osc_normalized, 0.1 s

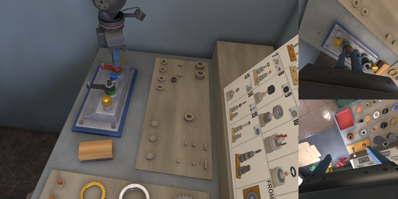R 633 -105 400, 0 0 -100, 0 100 0, 110. L 438 772 130, 0 1 -100, 51 -86 -1, 18. Base. Camera 673 251 601, -15 63 -76, 97 26 2

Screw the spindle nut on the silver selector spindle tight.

[-0.002, -0.001, 0.001, 0.000, 0.000, 0.000, -1.00, 0.000, 0.000, 0.000, 0.000, 0.000, 0.000, 1.00, 0.000, 0.000, 0.000]
